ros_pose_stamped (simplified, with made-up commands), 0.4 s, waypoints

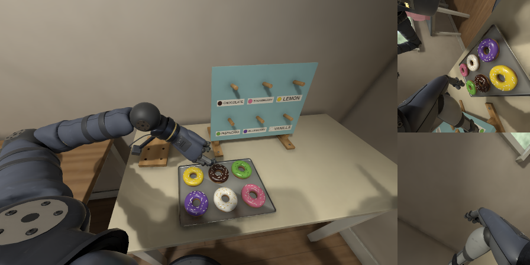R 473 -428 472, 100 2 -1, 2 -100 -3, 96, tips 15 -12 123, 21 106 124, 4 106 125, -13 107 122, -28 104 102. L 428 160 153, 72 -15 -67, 41 88 25, 94, tips 15 7 124, 24 -101 125, 6 -101 125, -10 -40 66, -21 -39 60. Head 24 42. Camera 126 34 531, 68 30 -67, 41 -91 0
right_pose: {position: {x: 0.4727, y: -0.4284, z: 0.4716}, orientation: {x: -0.712, y: 0.004, z: -0.702, w: 0.016}}
right_gripper: {position: 0.0960}
right_thumb: {thumb_x: 0.0149, thumb_y: -0.0120, thumb_z: 0.1231}
right_index: {index_x: 0.0211, index_y: 0.1056, index_z: 0.1242}
right_middle: {middle_x: 0.0039, middle_y: 0.1063, middle_z: 0.1253}
right_ring: {ring_x: -0.0125, ring_y: 0.1067, ring_z: 0.1216}
right_little: {little_x: -0.0282, little_y: 0.1044, little_z: 0.1022}
left_pose: {position: {x: 0.4278, y: 0.1596, z: 0.1532}, orientation: {x: 0.245, y: 0.881, z: 0.028, w: 0.403}}
left_gripper: {position: 0.0937}
left_thumb: {thumb_x: 0.0150, thumb_y: 0.0073, thumb_z: 0.1245}
left_index: {index_x: 0.0238, index_y: -0.1013, index_z: 0.1253}
left_middle: {middle_x: 0.0062, middle_y: -0.1015, middle_z: 0.1250}
left_ring: {ring_x: -0.0097, ring_y: -0.0400, ring_z: 0.0659}
left_little: {little_x: -0.0214, little_y: -0.0387, little_z: 0.0597}
head: {pan: 0.419, tilt: 0.735}

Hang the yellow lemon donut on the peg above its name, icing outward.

right_pose: {position: {x: 0.4727, y: -0.4287, z: 0.4715}, orientation: {x: -0.712, y: 0.004, z: -0.702, w: 0.016}}
left_pose: {position: {x: 0.3944, y: 0.1793, z: 0.0603}, orientation: {x: 0.169, y: 0.927, z: -0.059, w: 0.330}}
left_gripper: {position: 0.0932}
left_thumb: {thumb_x: 0.0151, thumb_y: 0.0073, thumb_z: 0.1245}
left_index: {index_x: 0.0241, index_y: -0.1004, index_z: 0.1258}
left_middle: {middle_x: 0.0061, middle_y: -0.1014, middle_z: 0.1254}
left_ring: {ring_x: -0.0097, ring_y: -0.0400, ring_z: 0.0660}
left_little: {little_x: -0.0212, little_y: -0.0391, little_z: 0.0594}
head: {pan: 0.416, tilt: 0.735}
